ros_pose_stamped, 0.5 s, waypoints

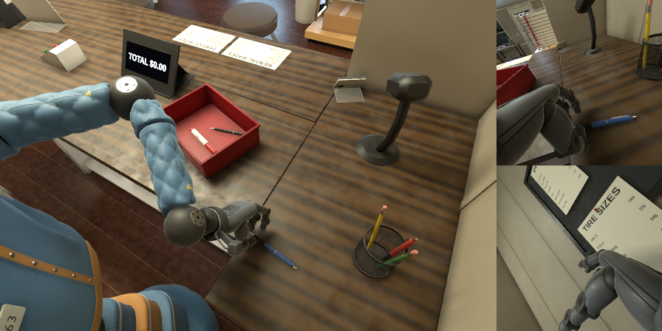R 452 -324 344, 75 66 3, 61 -70 37, 96, tips 17 -13 122, 29 106 123, 6 107 125, -18 107 121. L 546 56 24, 26 -26 -93, -63 -77 4, 12, tips 18 -27 107, 26 -66 109, 6 -44 75, -13 -40 66. Camera 512 -191 642, 8 59 -81, 97 -23 -7
right_pose: {position: {x: 0.4515, y: -0.3243, z: 0.3438}, orientation: {x: -0.592, y: -0.366, z: -0.707, w: 0.121}}
right_gripper: {position: 0.0960}
right_thumb: {thumb_x: 0.0168, thumb_y: -0.0127, thumb_z: 0.1219}
right_index: {index_x: 0.0291, index_y: 0.1060, index_z: 0.1235}
right_middle: {middle_x: 0.0056, middle_y: 0.1070, middle_z: 0.1246}
right_ring: {ring_x: -0.0180, ring_y: 0.1068, ring_z: 0.1211}
left_pose: {position: {x: 0.5463, y: 0.0557, z: 0.0236}, orientation: {x: 0.927, y: -0.327, z: 0.167, w: 0.080}}
left_gripper: {position: 0.0122}
left_thumb: {thumb_x: 0.0175, thumb_y: -0.0267, thumb_z: 0.1073}
left_index: {index_x: 0.0257, index_y: -0.0665, index_z: 0.1087}
left_middle: {middle_x: 0.0056, middle_y: -0.0442, middle_z: 0.0749}
left_ring: {ring_x: -0.0131, ring_y: -0.0403, ring_z: 0.0664}

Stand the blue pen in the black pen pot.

right_pose: {position: {x: 0.4520, y: -0.3251, z: 0.3430}, orientation: {x: -0.592, y: -0.366, z: -0.707, w: 0.121}}
left_pose: {position: {x: 0.5439, y: 0.0607, z: 0.0013}, orientation: {x: 0.926, y: -0.328, z: 0.166, w: 0.080}}
left_gripper: {position: 0.0119}
left_thumb: {thumb_x: 0.0174, thumb_y: -0.0267, thumb_z: 0.1067}
left_index: {index_x: 0.0257, index_y: -0.0666, index_z: 0.1085}
left_middle: {middle_x: 0.0056, middle_y: -0.0443, middle_z: 0.0749}
left_ring: {ring_x: -0.0131, ring_y: -0.0403, ring_z: 0.0662}
